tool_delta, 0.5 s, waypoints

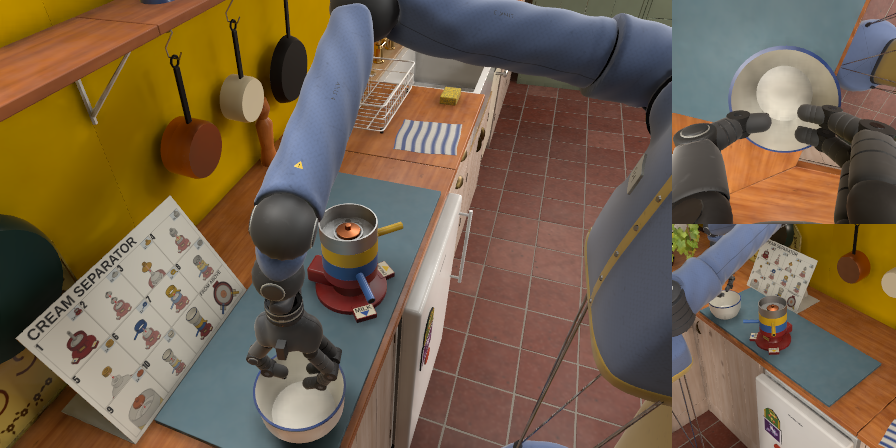R -108 770 497, 0 100 0, 99 0 -17, 29, tips 0 -27 160, 15 25 161, -15 25 161. Base. Camera 1819, -3 64 77, 100 5 0

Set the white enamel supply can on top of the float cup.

R500500500500500500623t500411499i500589502m500589502 B500500500
